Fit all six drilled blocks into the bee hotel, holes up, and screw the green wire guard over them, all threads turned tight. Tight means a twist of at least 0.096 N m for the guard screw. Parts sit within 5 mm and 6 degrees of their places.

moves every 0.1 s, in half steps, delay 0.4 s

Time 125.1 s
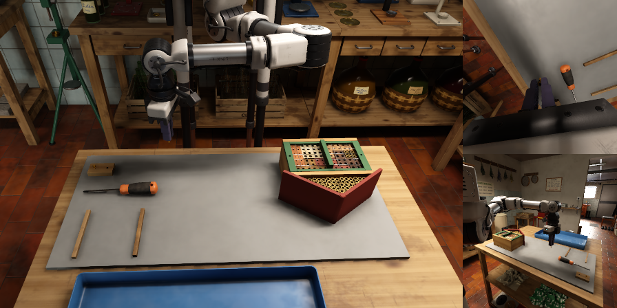C543 R467652433500600499487499401008e555595454

R616496499500466500500e560508595
R614494496500464500500e549502591
R614494496500464500500e541504589
R614496498501466498500e534504584
R616496499501466498500e528502582
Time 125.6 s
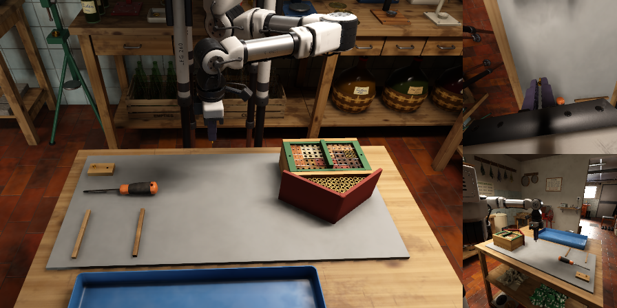C543 R496651432500600500518500402008e575595476

R616496499501466498500e522500576
R614496496500466500500e518502571
R614496496500466500500e514504563
R614496496501464498500e510500556
R614494498501464498500e506500546
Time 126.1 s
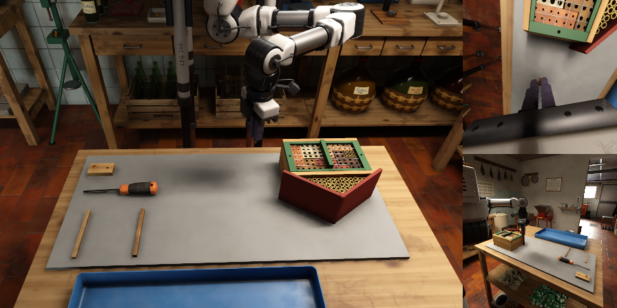C543 R526650432500600500547500412008e586597499

R616496499501466498500
R616496499499466497500
R614496498499466497500
R614496498500464500500
R614498498500466500500
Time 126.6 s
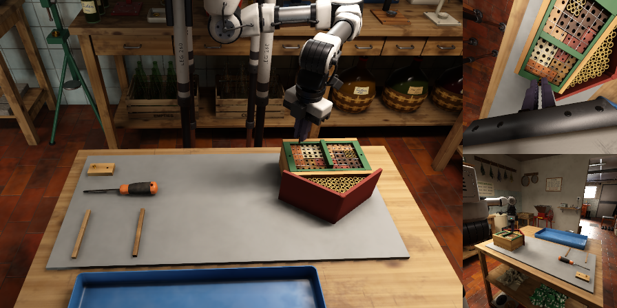C543 R555649431500600501572501430008e589597514

R606506498501468498500
R591518497501472498500
R558530497501482498500e503522499
R526536498
R504528499
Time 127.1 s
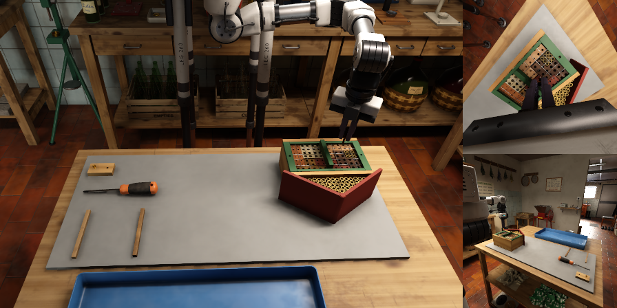C543 R584648431499600500589501455008e590597521

R500514500
hold
hold
hold
R500502500499500502500
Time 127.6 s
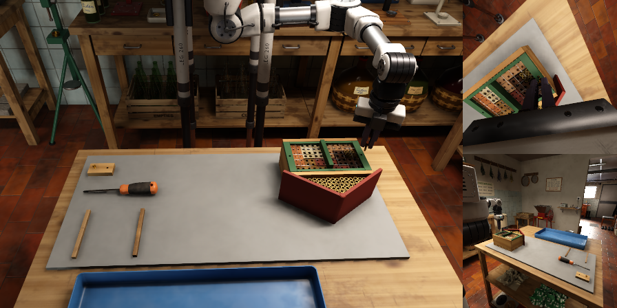C543 R598654431500600501595500468008e590601520

R498504499499500504500
R498506499
R498504499
R497504501
R496504501
R496506499
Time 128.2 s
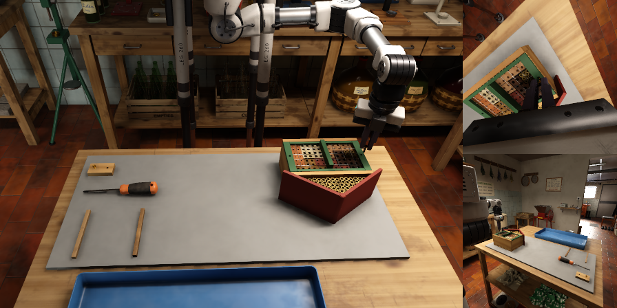C543 R597655431499600500595501467008e590601520

R498506499
R500506500
R500506500
R500508500
R500508500
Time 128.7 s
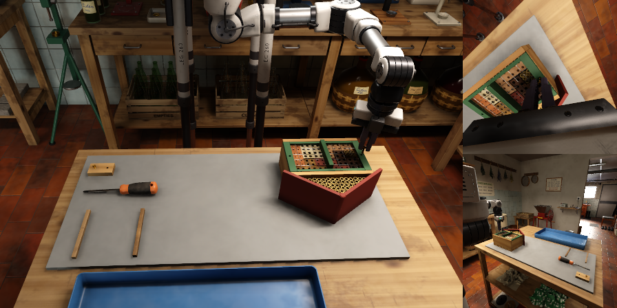C543 R597656431499600500595501468008e590602520

R500506500
hold
hold
hold
R500502500503500499500
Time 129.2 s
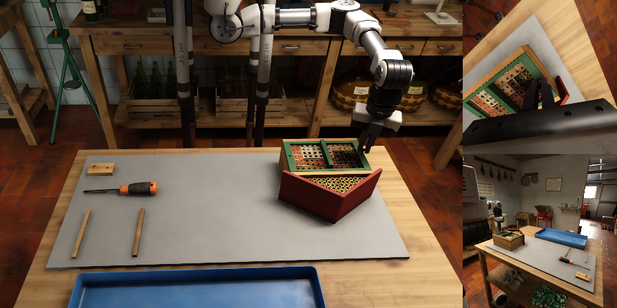C543 R597658431499600500595501468008e590603520

R502504501503500497500
R502504501
hold
hold
R500500500504500501500
R498500499
